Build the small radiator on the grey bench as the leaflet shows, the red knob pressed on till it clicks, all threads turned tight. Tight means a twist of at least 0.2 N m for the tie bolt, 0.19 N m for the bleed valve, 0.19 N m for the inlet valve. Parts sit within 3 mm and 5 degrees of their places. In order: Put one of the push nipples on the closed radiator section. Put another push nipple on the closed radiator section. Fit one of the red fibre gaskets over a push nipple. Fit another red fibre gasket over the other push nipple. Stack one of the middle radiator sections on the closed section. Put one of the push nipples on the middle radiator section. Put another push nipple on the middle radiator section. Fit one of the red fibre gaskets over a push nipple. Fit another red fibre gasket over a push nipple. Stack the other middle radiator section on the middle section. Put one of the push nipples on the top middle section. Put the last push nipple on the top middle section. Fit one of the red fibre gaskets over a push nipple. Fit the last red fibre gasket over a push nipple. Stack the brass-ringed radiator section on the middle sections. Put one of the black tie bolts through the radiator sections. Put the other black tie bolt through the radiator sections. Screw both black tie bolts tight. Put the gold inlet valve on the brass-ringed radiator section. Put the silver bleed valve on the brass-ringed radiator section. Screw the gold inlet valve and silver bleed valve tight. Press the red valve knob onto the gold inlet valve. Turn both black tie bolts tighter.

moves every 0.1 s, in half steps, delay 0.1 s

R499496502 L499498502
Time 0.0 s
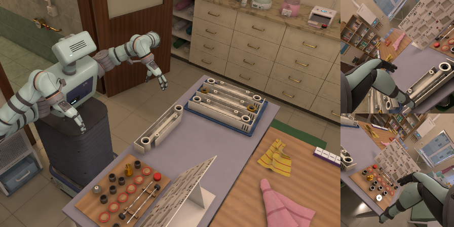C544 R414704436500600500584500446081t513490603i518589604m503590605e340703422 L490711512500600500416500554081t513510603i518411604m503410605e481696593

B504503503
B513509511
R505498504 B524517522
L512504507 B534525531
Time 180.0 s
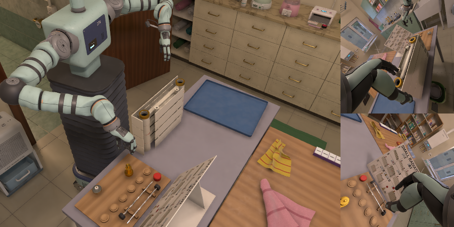C544 R466720417494599489593502462023t513514605i513562605m505537562e375658428 L498697556495600498470501595067t513501604i518421606m503422606e493666652

R493576442493510502500m500500501 L493526566504516495500
R493576442493510502500 L493514536503508499500
R493576442493510502500 L496504511
R494576440493512502500 L499500502
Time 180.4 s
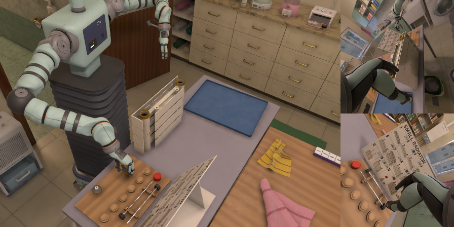C544 R464738404491598485589502455023t513515604i513564605m505537563e378669428 L497703569500600500483500599067t513501604i518421606m503422606e484666664

R496576441493512502500
R495576443491512501500
R494574445490512503500
R495572449493510502500
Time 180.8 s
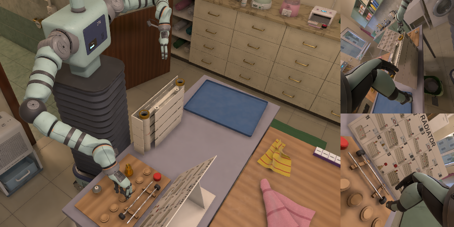C544 R462756390487597482585501448023t513515605i513564605m505537563e384682430 L497703569500600500483500599067t513501604i518421606m503422606e484666665

R497564456494506500500
R498536476496504501500
R500508494
hold
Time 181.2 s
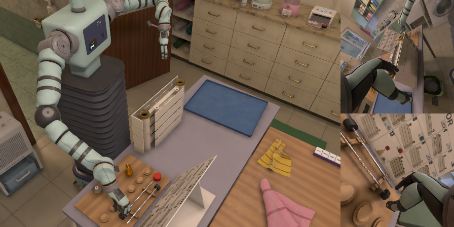C544 R461770380485597479582501443023t513515605i513564605m505537563e392692434 L497703569500600500483500599067t513501604i518421606m503422606e484666665

hold
hold
hold
R502496501
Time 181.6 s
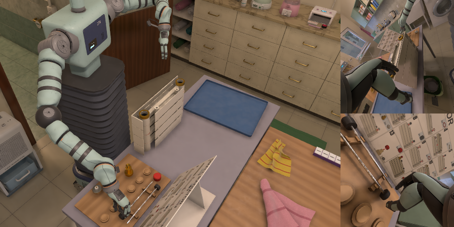C544 R461770380485596478582500443023t513515605i513564605m505537563e392692434 L497703569500600500483500599067t513501604i518421606m503422606e484666665

R502496501 L500498500
hold
R499496502
hold
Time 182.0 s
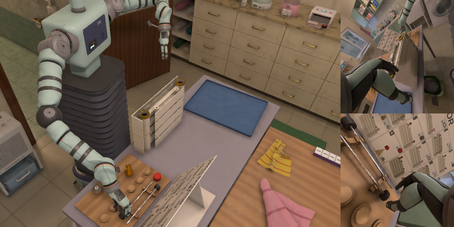C544 R462770380485596478582500443023t513515605i513564605m505537563e393692434 L497703569500600500483500599067t513501604i518421606m503422606e484666664

hold
R499512504
R500526506
R501524504
R499520502
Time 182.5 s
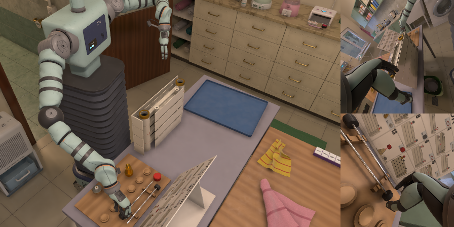C544 R462773380485596478582500443023t513515605i513564605m505537563e394694436 L497703569500600500483500599067t513501604i518421606m503422606e484666664

R497514501
R497508501
hold
hold
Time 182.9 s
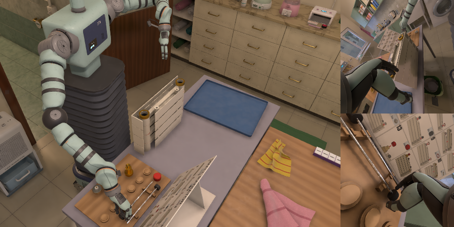C544 R462778380485596479582500443023t513515605i513564605m505537563e396697437 L497703569500600500483500599067t513501604i518421606m503422606e484666664

Rt500503500i500498500
Rt500509500i500492500
Rt500512500i500489500
Rt500505500
Rt500504499i500497499m500500499
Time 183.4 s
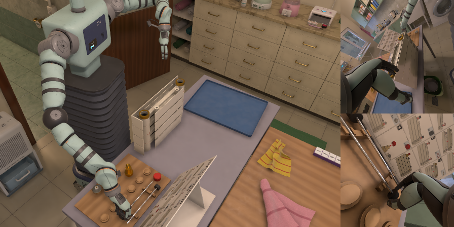C544 R462778380485596478582500443014t513521605i513559605m505537563e397697437 L497703569500600500483500599067t513501604i518421606m503422606e484666664

Rm500500497
Rt501507499i501496499
Rm500500497
Rm500500497
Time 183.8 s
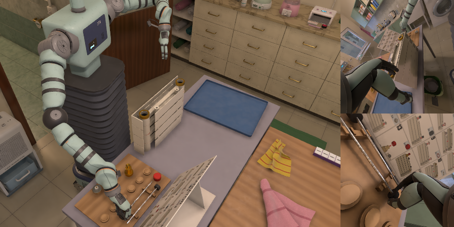C544 R462778380485596478582500443013t513522604i513558605m505537561e397697437 L497703569500600500483500599067t513501604i518421606m503422606e484666664

hold
hold
hold
R499486502
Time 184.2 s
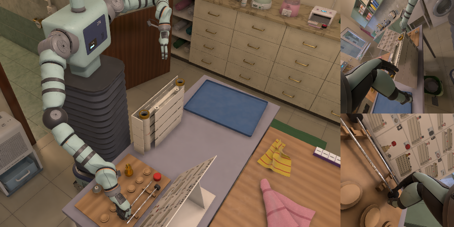C544 R462778380485596478582500443012t513523605i513558605m505537558e397697437 L497703569500600500483500599067t513501604i518421606m503422606e484666664

R499476504501500498500
R501466504503500499500
R501458504503500499500
R502450507503500497500
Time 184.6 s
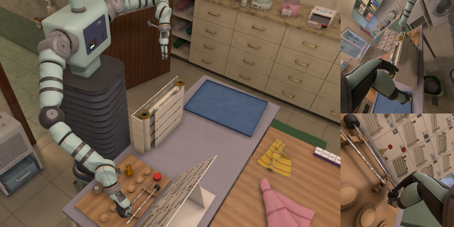C544 R462772381485597479582500443012t513523605i513558605m505537558e394694436 L497703569500600500483500599067t513501604i518421606m503422606e484666664

R505444510
R507438515503500497500e483458483
R508436518505500498500
R513436522505500498500
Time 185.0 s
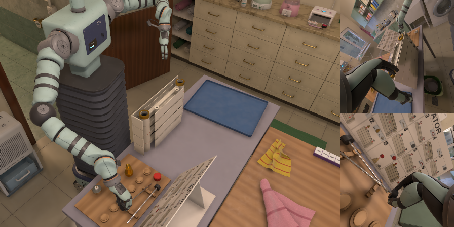C544 R464760383488597482582500443012t513523605i513558605m505537558e389687432 L497703569500600500483500599067t513501604i518421606m503422606e484666664

R518434528
R519432535503500497500
R524434540506500496500
R527438544505500498500
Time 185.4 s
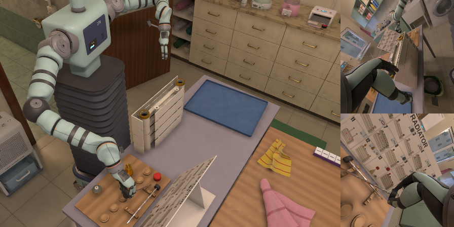C544 R468746390490598484582500443012t513523605i513558605m505537558e387679430 L497703569500600500483500599067t513501604i518421606m503422606e484666664

R530442547505500498500
R534446553505500498500
R535452555505500498500
R536460558505500498500
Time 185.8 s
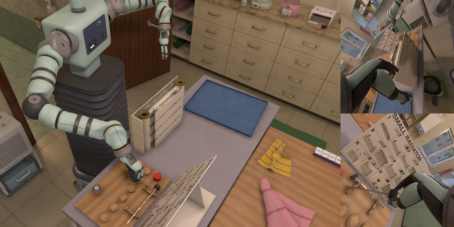C544 R476734400491599488582500443012t513523605i513558605m505537558e388674429 L497703569500600500483500599067t513501604i518421606m503422606e484666664

R536462558503500497500
R529460549
R520456533
R511450521
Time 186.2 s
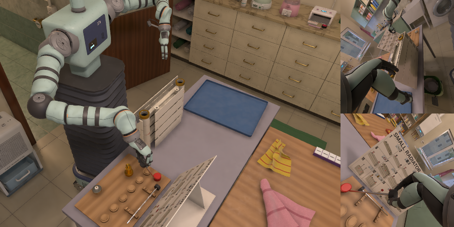C544 R483726411493599490582500443012t513523605i513558605m505537558e392673429 L497703569500600500483500599067t513501604i518421606m503422606e484666664

R505450515
R502462507
R501474503
R499486502
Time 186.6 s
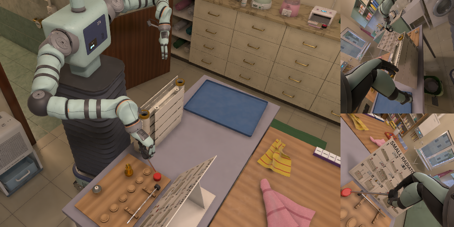C544 R485717414493599490582500443012t513523605i513558605m505537558e394670429 L497703569500600500483500599067t513501604i518421606m503422606e484666664

R497494501
hold
hold
hold
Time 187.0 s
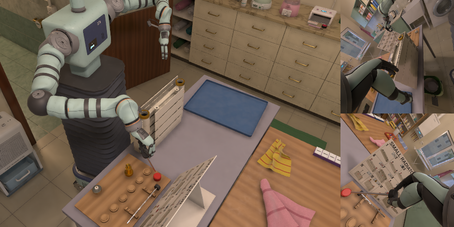C544 R485717414493599490582500443012t513523605i513558605m505537558e394669429 L497703569500600500483500599067t513501604i518421606m503422606e484666664

hold
hold
R496498501
hold
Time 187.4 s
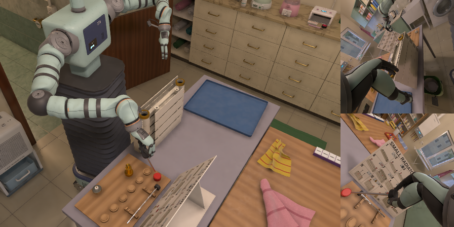C544 R485717414493599490582500443012t513523605i513558605m505537558e394669429 L497703569500600500483500599067t513501604i518421606m503422606e484666664

R497496501
hold
hold
R499470515498484499500t500508498i501491498
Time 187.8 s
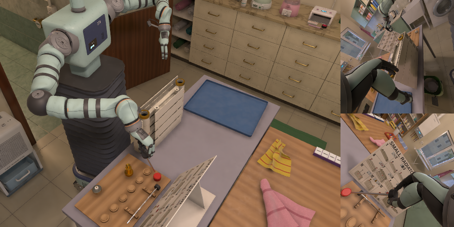C544 R485717414493599490582500443012t513523605i513558605m505537558e394669429 L497703569500600500483500599067t513501604i518421606m503422606e484666664

R501444528494470498500t501513496i502486496m500500498
R499436532495466496500t501514496i502485496 L497498503
R500436530495464496500t501514496m500500497
R500436530495464496500
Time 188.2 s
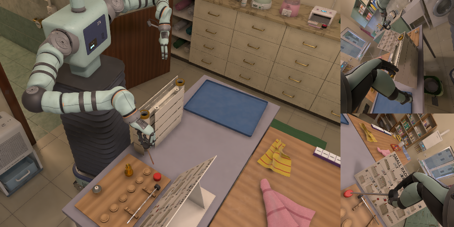C544 R485706419497599485592497462011t513523605i513557605m505537556e391665428 L497703569500600500483500599067t513501604i518421606m503422606e484666664

R500438530494464498500t501514496m500500498
R500438530494466498500m500501498
R500438530495466496500
R500438530497466497500
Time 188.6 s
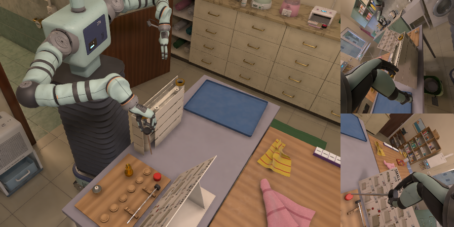C544 R486693425504598480599493489011t513523605i513557605m505537553e388659428 L497703569500600500483500599067t513501604i518421606m503422606e484666664

R499442532496464499500
R500444534495464496500
R500450536495466496500
R500454540494466498500
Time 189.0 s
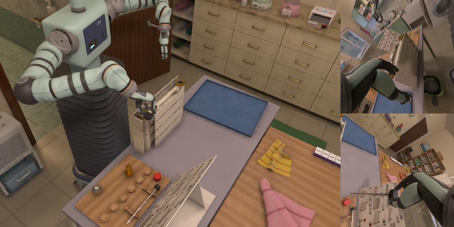C544 R487680432512597479598491517011t513523605i513557605m505538553e388655428 L497703569500600500483500599067t513501604i518421606m503422606e484666664

R501458543494466498500
R503460546495464496500
R501466549495464496500
R502470554495466496500
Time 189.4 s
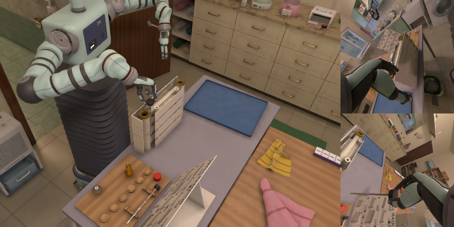C544 R488672442520596479590490543011t513523605i513557605m505538553e390654428 L497703569500600500483500599067t513501604i518421606m503422606e484666664

R502474554494466498500
R502480558496464499500
R504482561497464497500
R503486563495466496500
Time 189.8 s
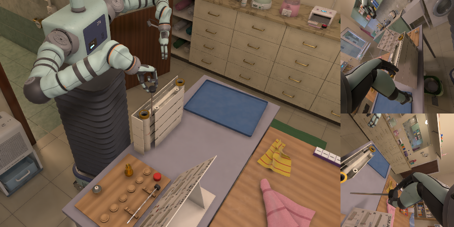C544 R489667454528594482575491566011t513523605i513557605m505538553e395655428 L497703569500600500483500599067t513501604i518421606m503422606e484666664

R503488563495466496500
R504490561495466496500
R502490558494464498500
R502492552494464498500
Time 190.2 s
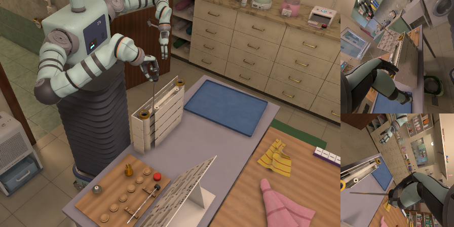C544 R491665468534593486554493584011t513523605i513557605m505538553e403657430 L497703569500600500483500599067t513501604i518421606m503422606e484666664

R502492547495466496500
R501494549497468497500
R502498552496470499500
R501510549496474499500t502514496i501486496
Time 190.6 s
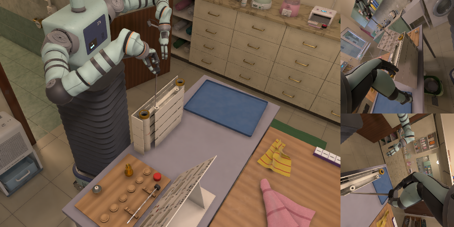C544 R492664479539592492530495595011t513523605i513557605m505538553e411658432 L497703569500600500483500599067t513501604i518421606m503422606e484666664

R500522542497478497500
R498516523499486497500
R498504506500496500500
hold
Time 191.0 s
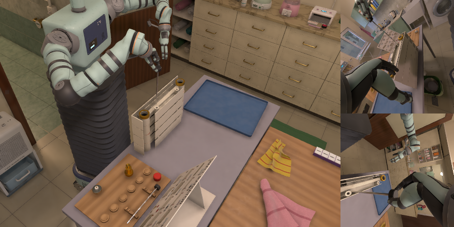C544 R493668486541591496517497598011t513523605i512557605m505538553e417661434 L497703570500600500483500599067t513501604i518421606m503422606e484666665

hold
hold
hold
R493500502495500496500
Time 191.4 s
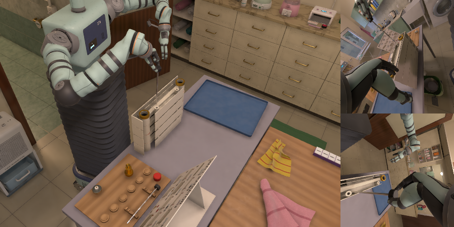C544 R493668486541591496517497598011t513523605i512557605m505538553e417661434 L497703569500600500483500599067t513501604i518421606m503422606e484666665

R490504503491500495500
hold
R496498501
hold
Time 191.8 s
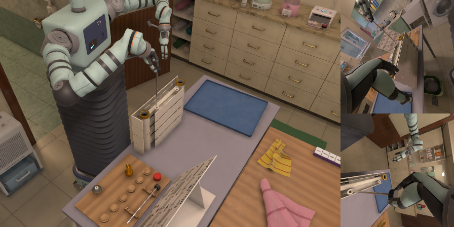C544 R492669486543590492517500598011t513523605i512557605m505538553e416661434 L497703570500600500483500599067t513501604i518421606m503422606e484666665

hold
hold
R497500501
R496502501
R496506501499500497500
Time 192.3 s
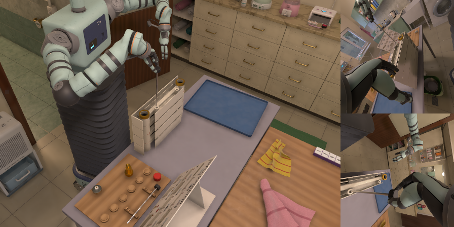C544 R492669486543590492517500598011t513523605i512557605m505538553e416662434 L497703569500600500483500599067t513501604i518421606m503422606e484666665

R497508501
R497508501t500514496
R497508501
R497508501
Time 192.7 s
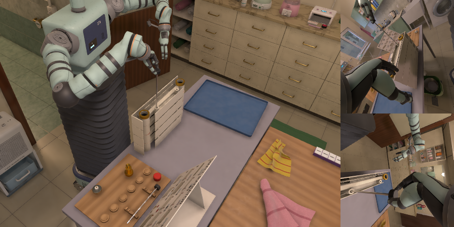C544 R492672486544589492517501598011t513523605i512557605m505538553e415663434 L497703569500600500483500599067t513501604i518421606m503422606e484666665

R496508501
R496508501
hold
R497498501
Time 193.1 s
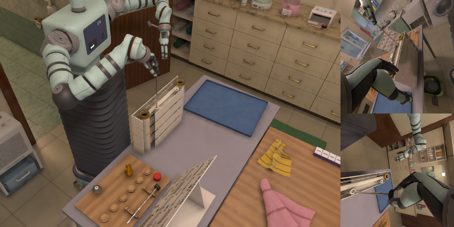C544 R491674486544589492517501598011t513523605i512557605m505538553e415665433 L497703569500600500483500599067t513501604i518421606m503422606e484666665

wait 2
R497514501
R497534501t500511497i502488497
R498546499t500510497i502490498
R498552499
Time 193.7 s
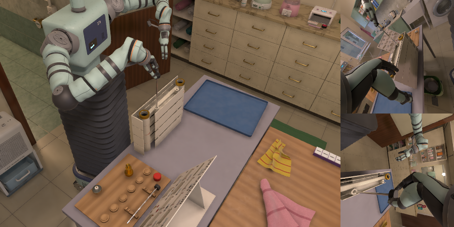C544 R492678487544589492517501598011t513523605i512557605m505538553e414667433 L497703570500600500483500599067t513501604i518421606m503422606e484666665

R496560501t500509498i502491498
R496568501i501491498
R497570501t500508498
R497570501i501492498
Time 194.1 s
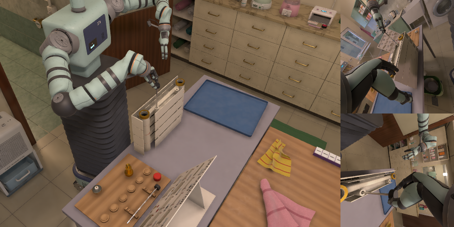C544 R492692486544589492517500598012t513523605i513557605m505538553e411676434 L497703569500600500483500599067t513501604i518421606m503422606e484666665

R496570499
R496566501
R497556501
R497544501m500500501
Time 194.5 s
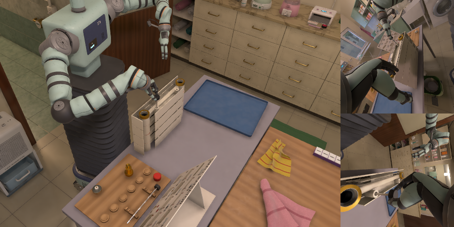C544 R491709486544589492517500598012t513523605i513557605m505538553e408686435 L497703569500600500483500599067t513501604i518421606m503422606e484666665

R497532501
R498522499t500508498
R497518501
R497518501t500506499i500494499
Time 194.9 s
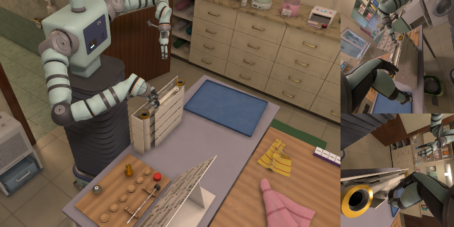C544 R492717486544589492517500598012t512523605i513557605m505538554e406690437 L497703569500600500483500599067t513501604i518421606m503422606e484666665

Rt500502500i500498500
R497500501t500499500i500501500
Rt500499500
Rt500498500i500502500
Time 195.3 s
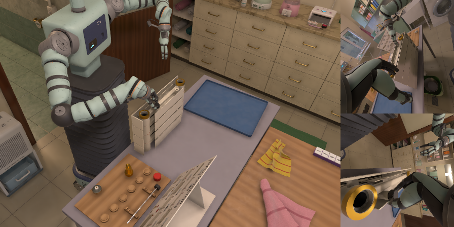C544 R491720486544589492517501598013t512522605i513558606m505538554e406692437 L497703569500600500483500599067t513501604i518421606m503422606e484666664

Rt500498500i500503500
Rt500493500i500506500m500500501
Rt500494500i500504500m500499504
Ri500502500m500500505
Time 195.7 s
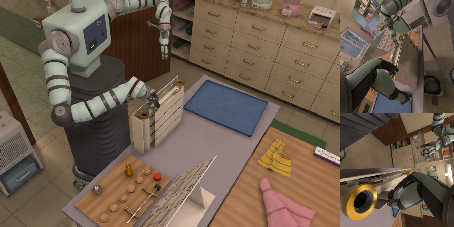C544 R491720486544589492517501598018t512519605i513561606m505538554e406692437 L497703569500600500483500599067t513501604i518421606m503422606e484666664

Rm500500505
R498494499m500500505
R498488499t501500500
R497478501
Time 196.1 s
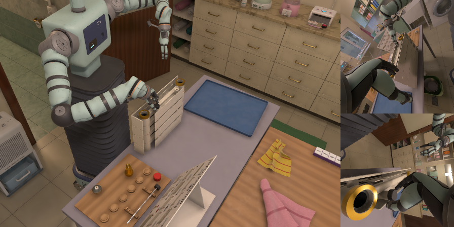C544 R491720486544589492517501598023t512515605i513564606m505537560e406692437 L497703569500600500483500599067t513501604i518421606m503422606e484666664

R497466501
R497462501
R497476501
hold
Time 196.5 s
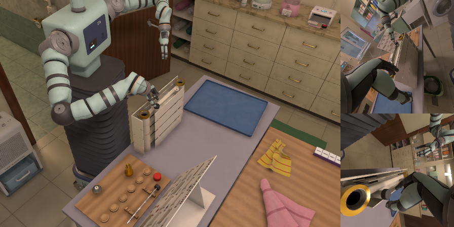C544 R491714486544589492518501598023t513515605i513564606m505537562e407688436 L497703569500600500483500599067t513501604i518421606m503422606e484666664

hold
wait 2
R499492474504514501500
R501490449508526503500
R502500452508532503500e476504496
